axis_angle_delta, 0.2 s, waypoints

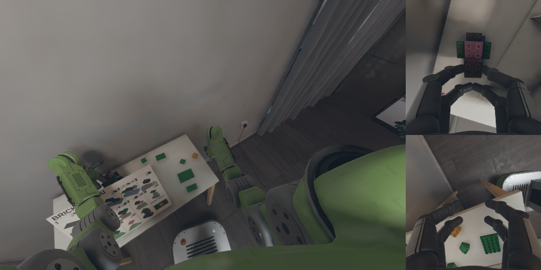R 507 -200 70, -1 1 -100, -100 10 1, 44, tips 18 -30 147, 18 30 146, -18 30 147, -18 -30 147. L 509 431 128, 3 -1 -100, -78 -63 -2, 26, tips 18 20 145, 18 -22 146, -18 -6 142, -18 5 141. Base. Camera 104 -21 912, 57 -17 -81, -29 -96 0

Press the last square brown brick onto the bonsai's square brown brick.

right position: 0.0 0.0 0.0; rotation: -0.55 0.83 0.02 0.1; gripper: 4.4; thumb: 0.0 -0.1 0.0; index: 0.0 0.0 0.0; middle: 0.0 0.0 0.0; ring: 0.0 0.0 0.0
left position: -0.1 0.0 -0.4; rotation: 0.16 0.99 0.04 0.4; gripper: 2.7; thumb: 0.0 0.0 0.0; index: 0.0 -0.1 0.0; middle: 0.0 0.0 0.0; ring: 0.0 0.1 0.0
base: 0.0 0.0 0.0
